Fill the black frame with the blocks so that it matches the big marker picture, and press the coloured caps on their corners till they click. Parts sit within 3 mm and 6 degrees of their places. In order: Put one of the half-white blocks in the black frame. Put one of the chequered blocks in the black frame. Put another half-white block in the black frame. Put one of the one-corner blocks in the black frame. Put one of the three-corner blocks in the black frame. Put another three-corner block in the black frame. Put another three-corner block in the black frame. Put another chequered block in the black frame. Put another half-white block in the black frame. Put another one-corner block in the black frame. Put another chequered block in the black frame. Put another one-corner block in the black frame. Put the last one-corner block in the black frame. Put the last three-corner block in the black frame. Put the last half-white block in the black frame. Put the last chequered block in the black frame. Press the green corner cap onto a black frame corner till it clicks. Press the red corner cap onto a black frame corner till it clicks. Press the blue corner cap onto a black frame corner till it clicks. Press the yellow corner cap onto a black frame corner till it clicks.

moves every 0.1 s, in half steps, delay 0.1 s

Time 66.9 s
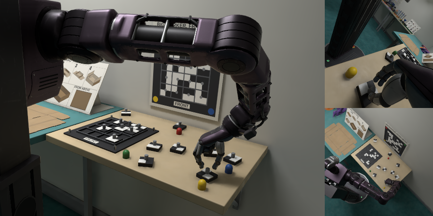C516 R532592427499600500403499524021t513522605i520556606m505557605r492534555l482533550e526508381

R498514501t500505499i500497499m500498500r500500499
R498504501t500505499i500497499m500498499r500500498l501500498
Rt500499500i500501500m500499500r500500501l501500500
Rt500502500i500496500m500496500r500500501l500500501
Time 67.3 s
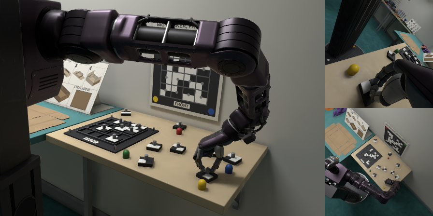C516 R532595427499600500403499524012t513528604i520552605m505554604r492534554l482533549e527509383

hold
Ri500495500m500496500
Rt500503500i500495500m500496500
Rt500499500i500501500m500496500
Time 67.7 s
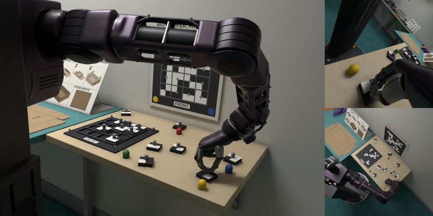C516 R532595427500600500403500524008t513528604i520549605m505550605r492534556l482533550e527509383

Rt500498500m500496500
Ri500501500
Rt500505499i500496499m500499499r500500499l500500499
R498496501r500500498l501500498
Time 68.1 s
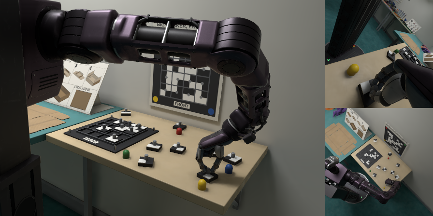C516 R532595427500600500403500524009t513526604i520550605m505546605r492534556l482533550e527509383

R496480501r500500497
R490462508500498498500t500503499m500498499l501500498
R469446525501496496500r500500498
R445442546501494496500r500501498l500501498
